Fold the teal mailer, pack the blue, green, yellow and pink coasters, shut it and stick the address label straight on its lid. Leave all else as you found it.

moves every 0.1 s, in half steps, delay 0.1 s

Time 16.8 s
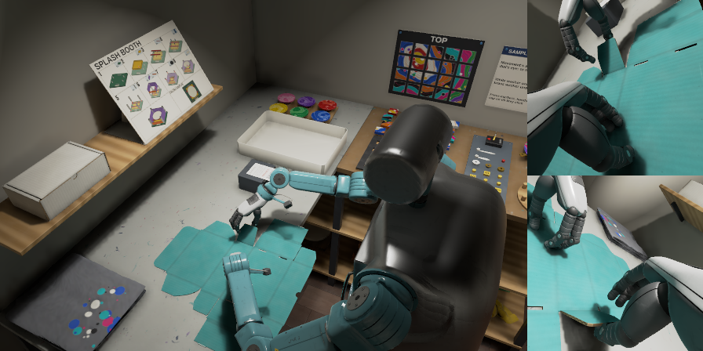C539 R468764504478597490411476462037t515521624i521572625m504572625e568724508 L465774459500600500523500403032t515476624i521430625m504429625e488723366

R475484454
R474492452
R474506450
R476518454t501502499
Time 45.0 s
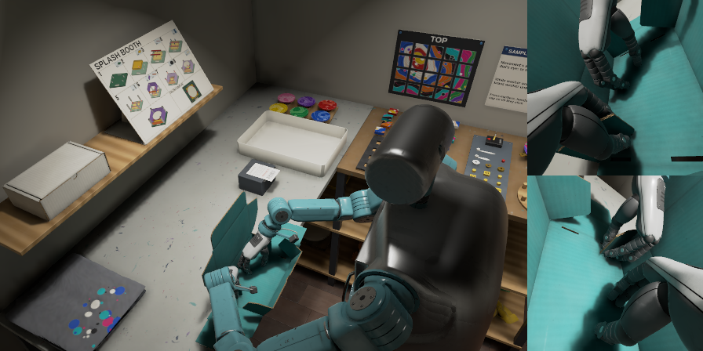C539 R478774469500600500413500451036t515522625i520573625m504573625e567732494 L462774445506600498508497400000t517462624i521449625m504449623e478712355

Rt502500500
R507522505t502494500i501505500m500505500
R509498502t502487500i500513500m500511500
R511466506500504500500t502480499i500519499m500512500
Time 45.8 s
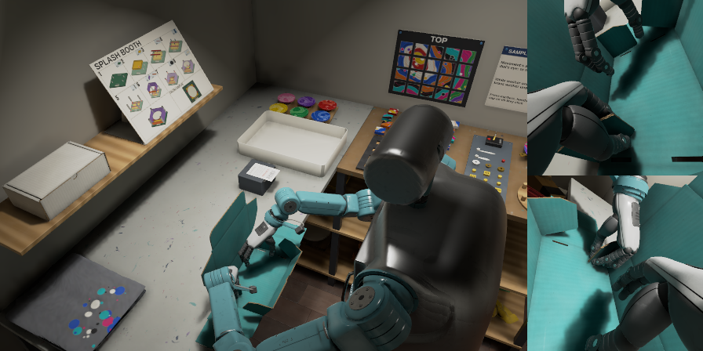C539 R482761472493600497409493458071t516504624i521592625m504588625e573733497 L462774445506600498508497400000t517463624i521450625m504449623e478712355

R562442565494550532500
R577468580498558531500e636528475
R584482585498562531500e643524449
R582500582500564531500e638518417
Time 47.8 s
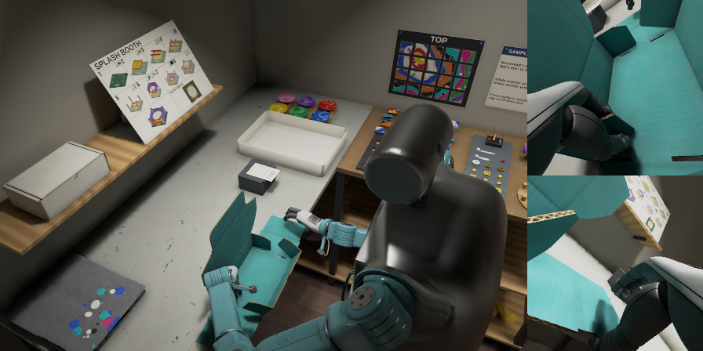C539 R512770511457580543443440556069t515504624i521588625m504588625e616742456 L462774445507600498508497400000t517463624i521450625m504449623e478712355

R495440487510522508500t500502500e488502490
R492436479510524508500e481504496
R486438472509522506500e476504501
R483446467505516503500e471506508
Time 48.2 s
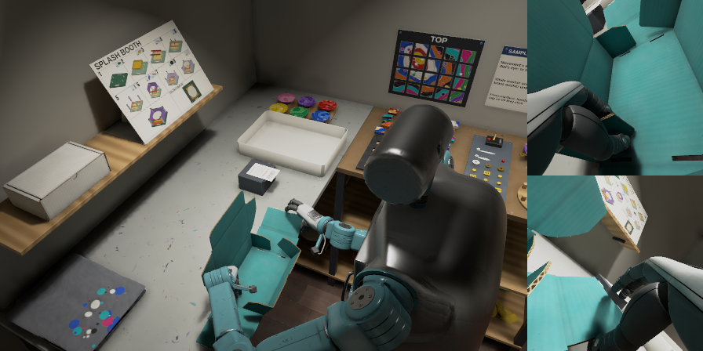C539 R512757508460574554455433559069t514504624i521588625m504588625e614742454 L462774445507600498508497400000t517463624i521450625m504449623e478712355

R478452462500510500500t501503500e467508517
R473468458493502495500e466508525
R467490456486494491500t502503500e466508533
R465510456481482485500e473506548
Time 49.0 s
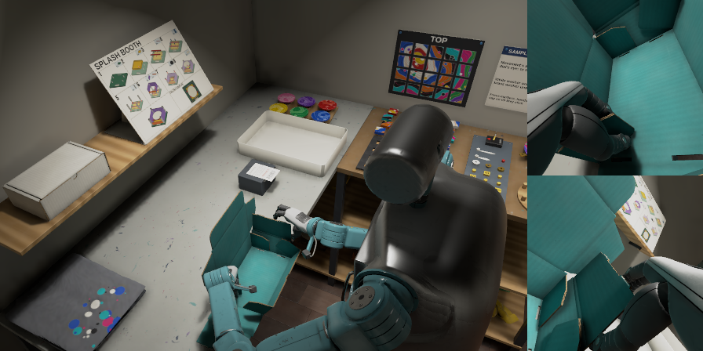C539 R502751492464584541443446561066t514508624i521588625m504588625e603744470 L462774445507600498508497400000t517463624i521450625m504449623e478712355

hold
Rt502498500
R496508501500496498500
R493528493492470489500t502498500
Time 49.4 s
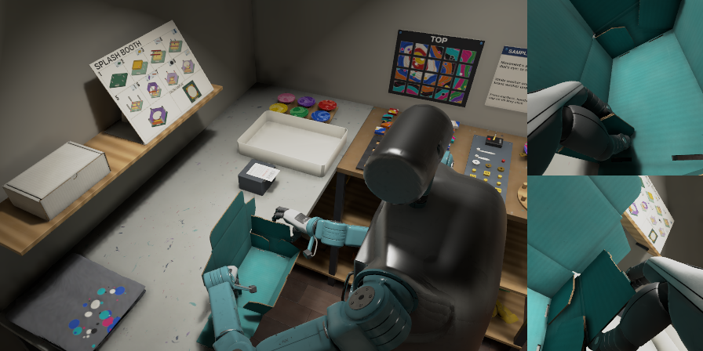C539 R502752491464585538441447561066t516507624i521588625m504588625e603744471 L462774445507600498508497400000t517462624i521450625m504449623e478712355

R495546487486444482500t502498500
R523540481489448486500t501498500e555472589
R550526474493468493500
R555516469498492498500t499500500
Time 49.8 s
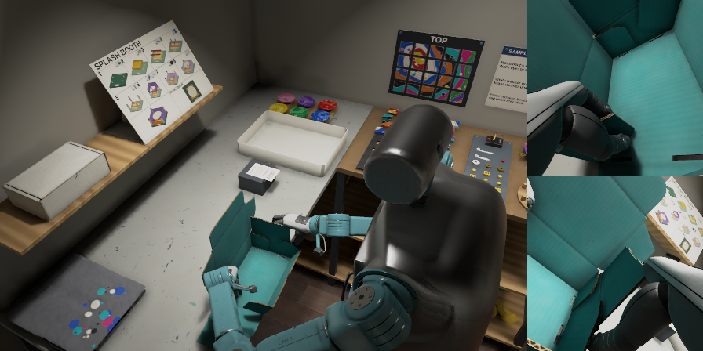C539 R503758488463590522421457544068t517506624i521588625m504588625e610741484 L462774445507600498508497400000t517463624i521450625m504449623e478712355

R541510469500514502500t498500500
R521506473500530500500
R504502477499540496500
R475498489499540496500e441522430
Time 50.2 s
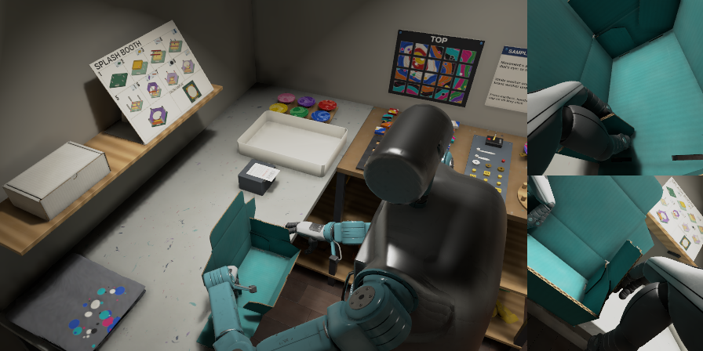C539 R513760482464590523424457548068t515505624i521588625m504588625e619740476 L462774445507600498508497400000t517462624i521450625m504449623e478712355

R453492501500534498500e416518468
R447490509502520502500e423512501
R454492505502504502500e449506512
R468494494503478504500e489498537
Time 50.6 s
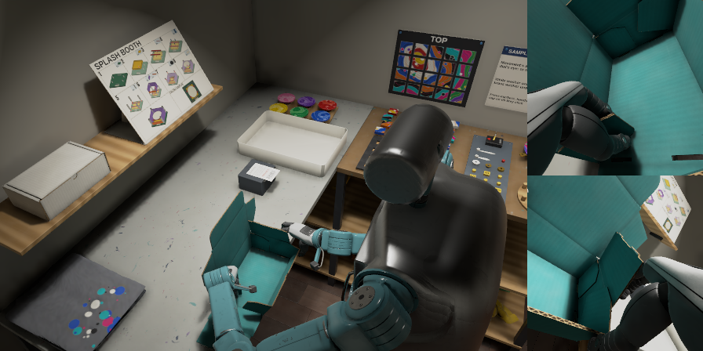C539 R506759481471591531437458565069t515505624i521588625m504588625e605744468 L462774445507600498508497400000t517462624i521450625m504449623e478712355

R480494484503454504500e519492564
R488498480500440500500t501502501i502499501e530482590
R490502482497434496500i502499501e526470611
R498508492497424495500i503497501e529446643
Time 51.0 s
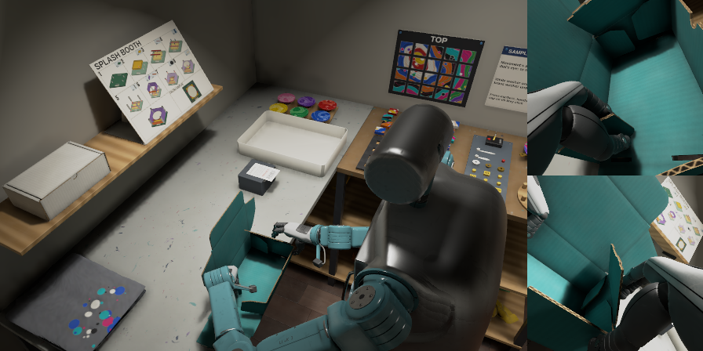C539 R502757479462589524424455546071t514504624i518591625m504588625e606743480 L462774445507600497508497400000t517463624i521450625m504449623e478712355

R509514504497414495500t501503500m500499500e526416670
R518512517497412496500t501508500i502493501m500497500e513384677
R517508525497416496500t501514499i501489500m500495499
R498506533497444496500t501514499i500489500m501494499
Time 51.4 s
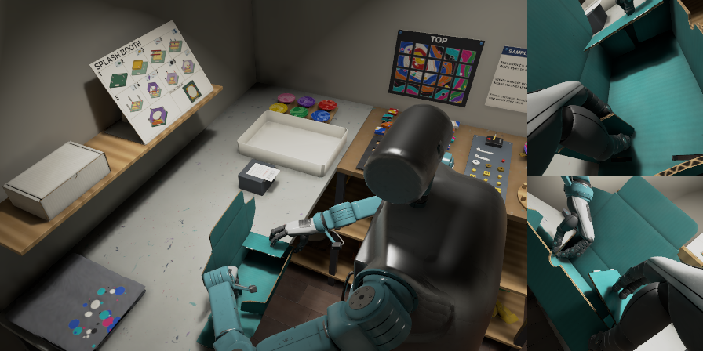C539 R504759478458591497410458490064t515510625i521589626m503588625e610720519 L462774445507600497508497400000t517463624i521450625m504449623e478712355

R471504536t499493499i500500499m501501500
R457506521499510496500t499488500i500503499
R456508507501530494500t499487500i500505500
R469514498503524483500t500495500i500503500
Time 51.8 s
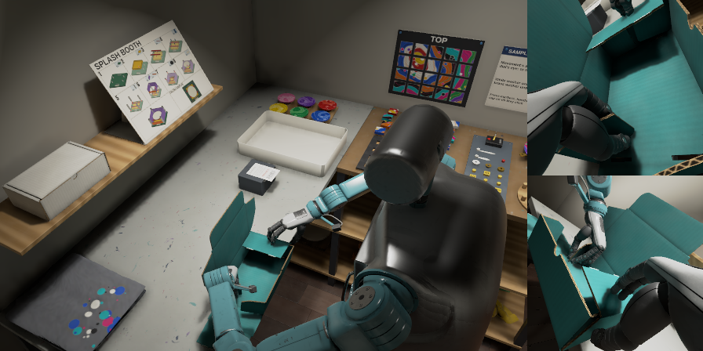C539 R500759483460591490412458478062t515510624i521586625m504587625e605715524 L462774445507600497508497400000t517463624i521450625m504449623e478712355

R479520498506506470500i500502500
R484530501508498458500i500500499m499500501
R486542501506502450500i500499500m499502502
R488554502504508450500
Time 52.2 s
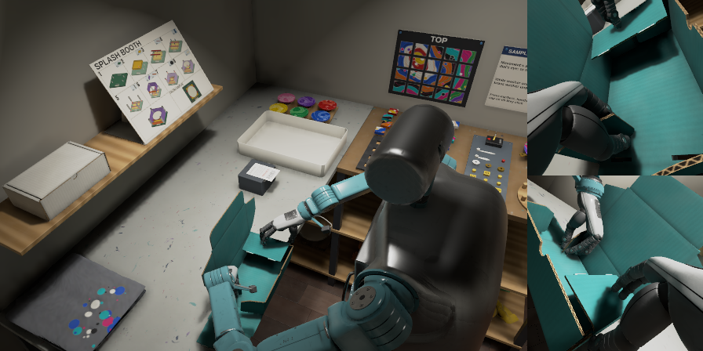C539 R496760483477597497404477485068t515505624i521589625m505588623e592718522 L462774445506600498508497400000t517462624i521450625m504449623e478712355

R491544504504506460500m499500502
R495534505516484478500m499498501
R495526507529454494500t502502500m499496501
R488516513541436510500 L500528492
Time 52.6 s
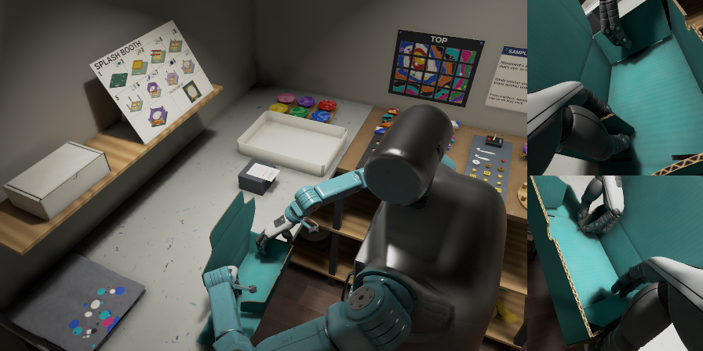C539 R495767483498600503402498482071t514504624i521588625m505593626e583718521 L462774445507600498508497400000t517462624i521450625m504449623e478712355

R477508519549432521500m499494500 L500522492
R469502520556434534500 L500516492
R469502518556436544500 L501512494
R473500516551442551500t500499500 L501510494
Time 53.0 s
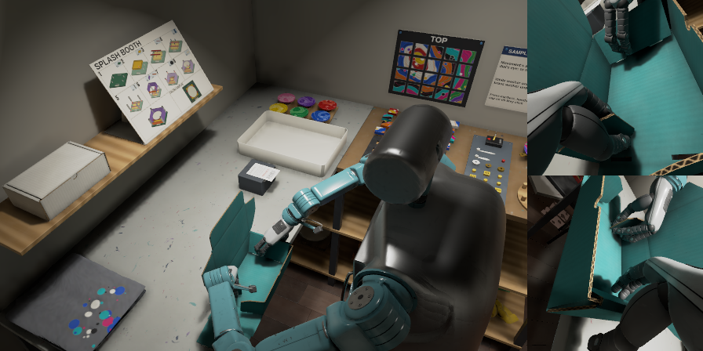C539 R490769487476592530420500439067t516506624i521588625m504588626e581714524 L462774445507600497508496400000t517462624i521449625m504449623e478712355

R476502515545448552500
R484502509527466535500
R493502505511486514500m500501499
R498502500m500502499
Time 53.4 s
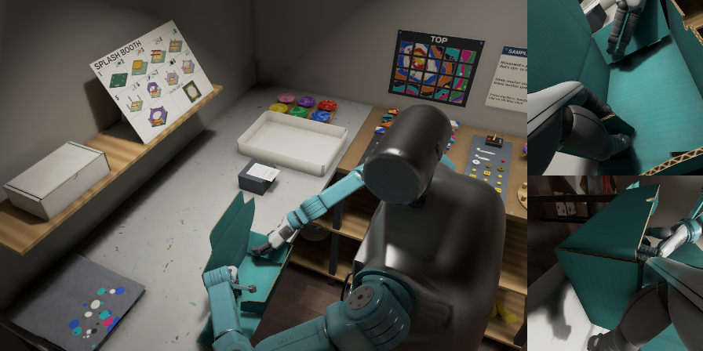C539 R484767490436566540447500415068t515505624i521589625m504586626e587714525 L462774445507600496508496400000t517462624i521449625m504448624e478712355

R500504500500500500500i500498500
R500502500
hold
hold
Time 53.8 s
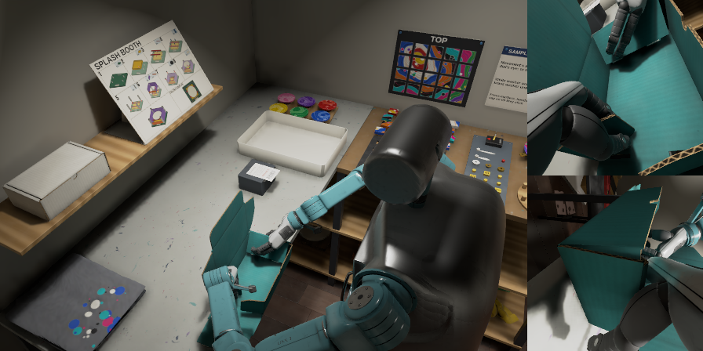C539 R484767490435565540449501414068t515505624i521589625m504588625e587714525 L462774445507600496508496400000t517462624i521449625m504448624e478712355

Rt501513500i500501500m501488500
Rt502522501i500497500m500491502
Rt502521501i500486501m500492503
Rt502515500m499492502
Rt501510499i500489500m499492502
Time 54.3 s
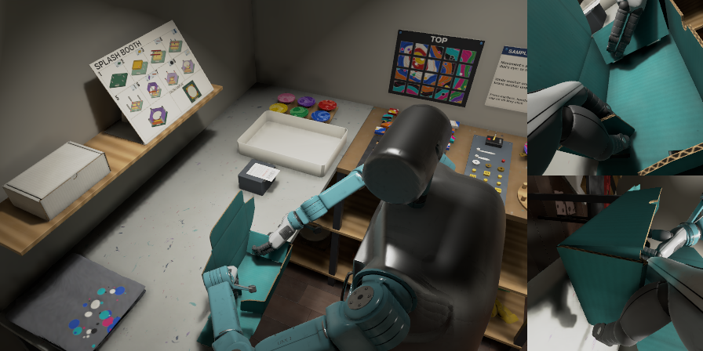C539 R484767490435565539448500414045t517523625i521586625m504580627e587714525 L462774445507600496508496400000t517462624i521449625m504448624e478712355

Rt501513497m500488499
Rt501513497m501487498
Rt501511497i500497500m501485496
Rt500509497i500497500m501484494
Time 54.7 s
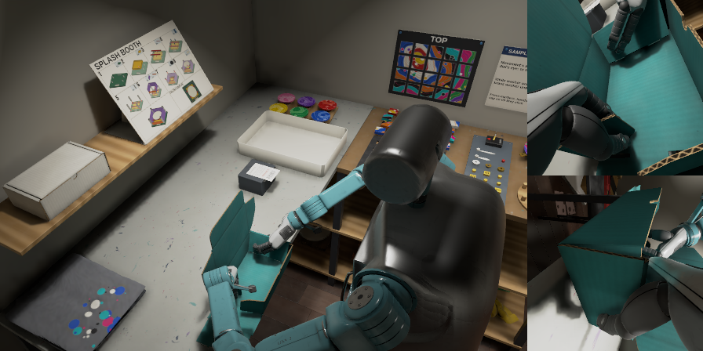C539 R484768490435565539449501414025t518533624i521576625m503570628e587714525 L462774445507600496508496400000t517462624i521449625m504448624e478712355

Rt499506498m501484494
Rt498504498m501485493
hold
hold
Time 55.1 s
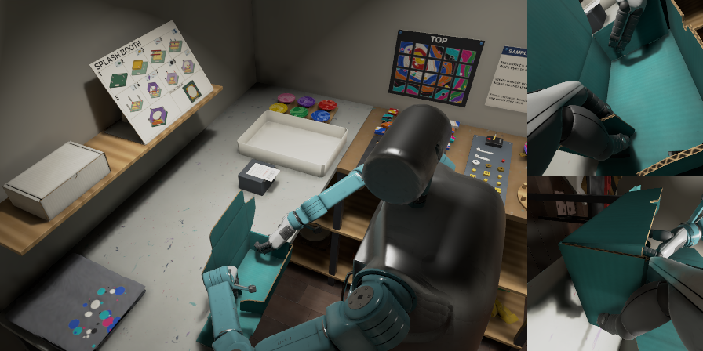C539 R484768490435565540449501414020t518533624i521573626m504561626e587714525 L462774445507600496508496400000t517462624i521449625m504448624e478712355

hold
hold
Lt501487496i499508497m501503499
R500498502
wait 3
R491500506500496500500t497496501i500495500m500501500
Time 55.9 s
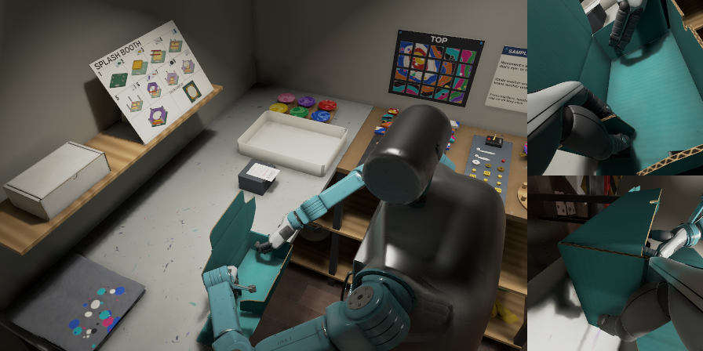C539 R484767490435565539449501414020t518532624i521573625m505560625e587714525 L462774445507600497508496400000t517462624i521449625m505448624e478712355

R484500511500494500500
Ri500495500
R497502505500498500500i500494500m500499500
R500502502i500494500m500499500
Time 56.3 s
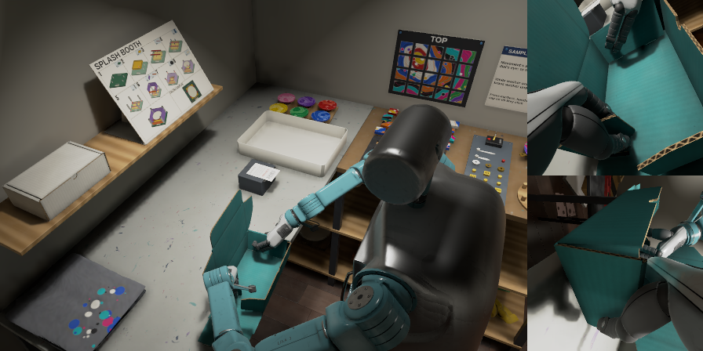C539 R482767491434565538451501413022t515529624i521568626m505563626e585712526 L462774445507600497508496400000t517462624i521449625m505448624e478712355

Ri500494500
Rt501512497i500494498m500496498
Rt503524492i500487495m500492496 Lt502487495
Rt504532487i499482492m500489495
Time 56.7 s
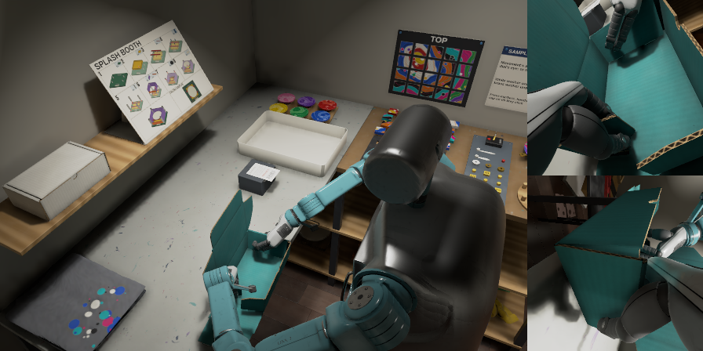C539 R482767492434565537451501413016t515532624i521563625m505561625e585711526 L462774445507600497508496400000t517462624i521449625m505448624e478712355

Rt503527488
Ri499487495m500490496
Rm500490496
Rt504522490
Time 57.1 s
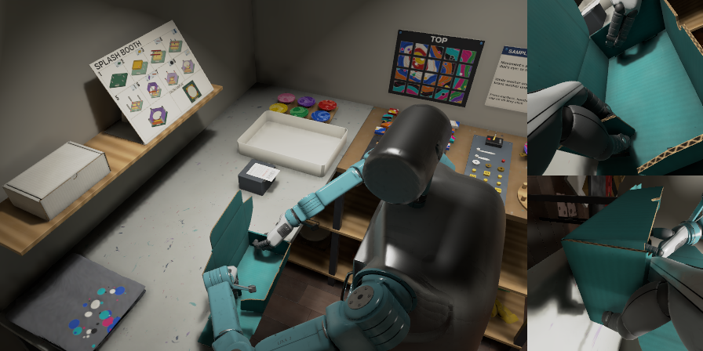C539 R482768492434565538451501413004t515539622i520557623m504559624e585711526 L461774445507600496508496400000t517462624i521450625m505448624e478712355

hold
R497498495t504523490
Rt503521491i500490496m501491496
R497508495t503516493i500493497m501493497
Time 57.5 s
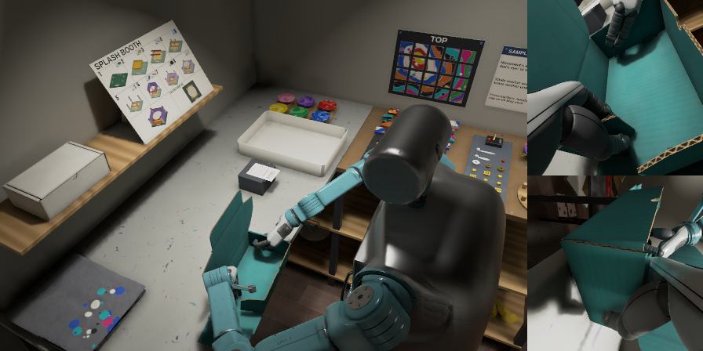C539 R482768492434565538451501413004t515538622i521557623m504558624e585711526 L461774445507600496508496400000t517462624i521450625m505448624e478712355

R499518494t502513495i500495498
R501526496t502511496i500497499m500495498
R499534496t503511497i500499500
R500534498t505510497m500496499
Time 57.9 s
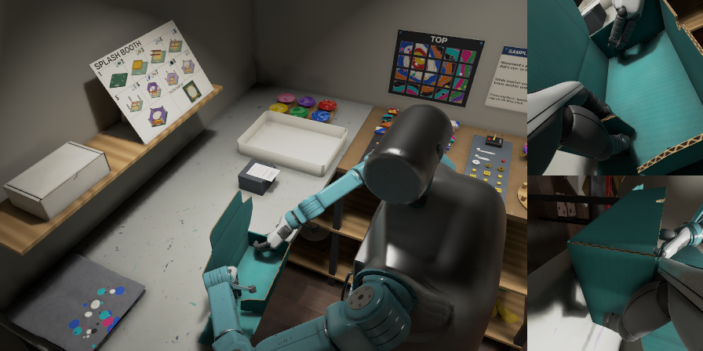C539 R481771492433564537451500413005t512536623i521556623m504557623e585713525 L461774445507600496508496400000t517462624i521450625m505448624e478712355

R502532498t504510497i500498500m500498500 Lt503486496
R500534500t504510497m500499500
R500536500i500499499
Rt505510497
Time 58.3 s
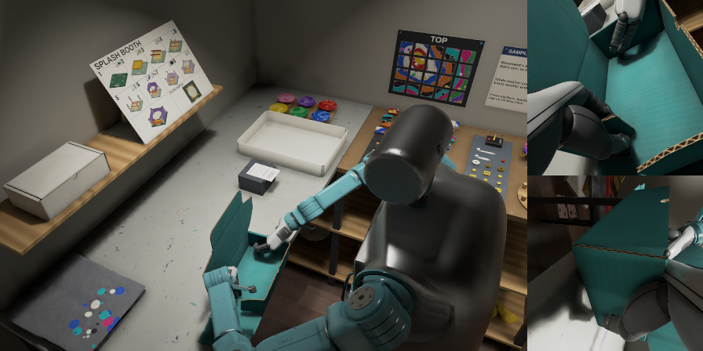C539 R482772491435566537451500413006t511536623i521556623m504557624e584713525 L462774444507600496508496400000t517462625i521450625m505448624e478712355

Rt505509497
hold
hold
Ri500500501
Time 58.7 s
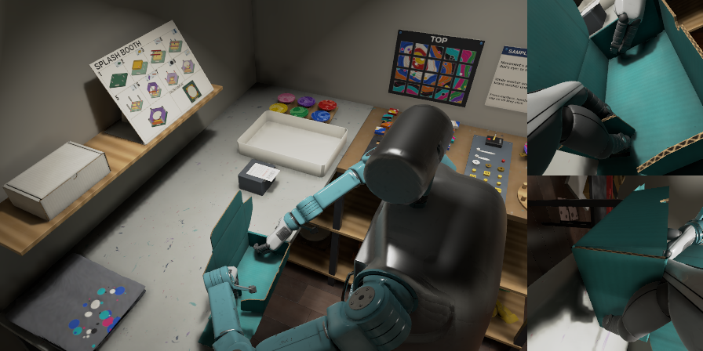C539 R482772491436568536451501413007t511535623i521556623m504557624e583712525 L462774444507600496508496400000t517462625i521450625m505448624e478712355

Rt505509498
hold
hold
hold
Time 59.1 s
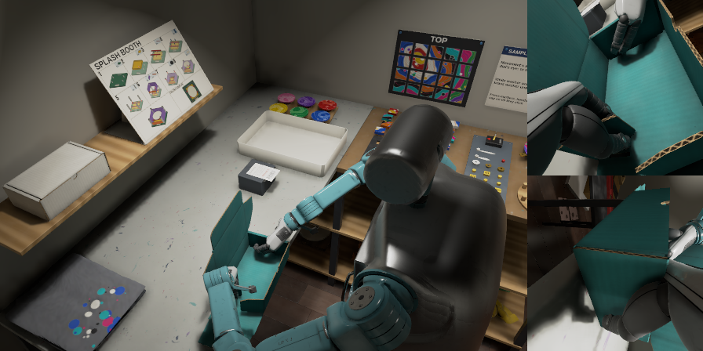C539 R482772491436568536451501413007t512535623i521556624m504557624e583712525 L462774444507600496508496400000t517462625i521450625m505448624e478712355

hold
R498516502t502505499m500499500
R498506502t500501500m500499500
R498498500t500499500i500501500m500501500 L502516500
R498490500501500506500t500498500i500502500m500502500 L502522500
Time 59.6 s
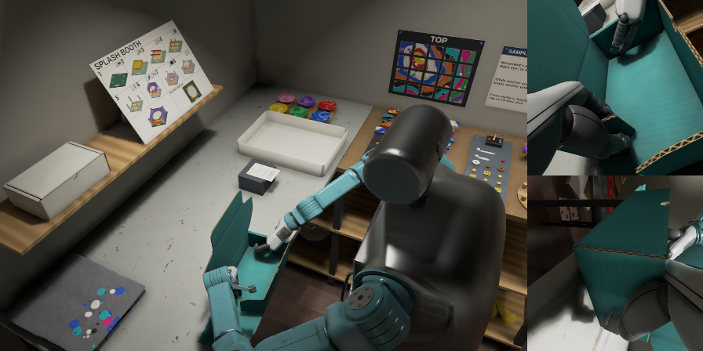C539 R482772491436568537451501413008t512534623i521556624m504558625e583712525 L462774445507600496508496400000t517462625i521450625m505448624e478712355

R496472501495498495500t500498500i500503500m500503500 L502528498
R496454501485498478500t500497500i500503500m500503500 L502532498t499485495m499501500
R502440508473506467500t501491500i500509501m500509500 L502534498
R507432515462512461500t502489500i500511501m500511500e463384538
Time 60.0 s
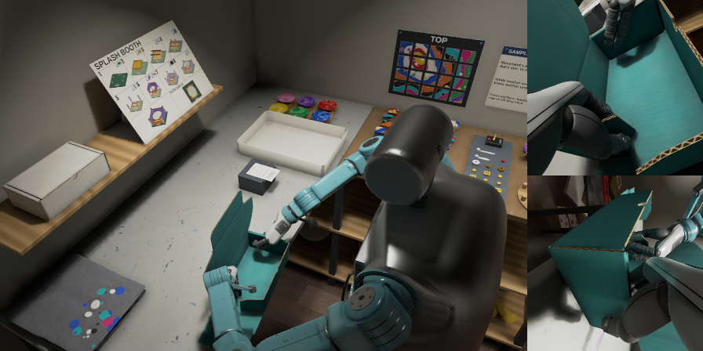C539 R482763491445578530451498413017t512530623i521561624m504563624e578700531 L461774445507600496508496400000t517463625i521450625m504449624e478712355

R514442528456516466500t503491501i500510501e482390532
R517454544456518476500i500506501m500505501e511426524
R518466551458520482500e538478517
R520470559455520487500i500502500e563522510
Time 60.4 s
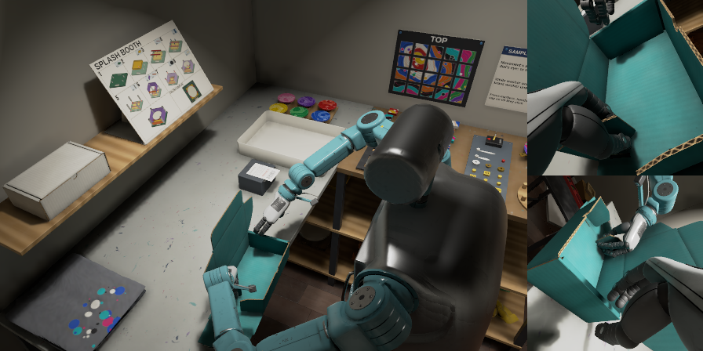C539 R487754497462592512440485421036t514521624i521571625m504572625e577685535 L462774445507600496508496400000t517463625i521450625m504449624e478712356

R528476578445524491500i500501500m500501500e578552501
R523482593440526498500e568552495
R486490595448522506500
R444498576464516511500
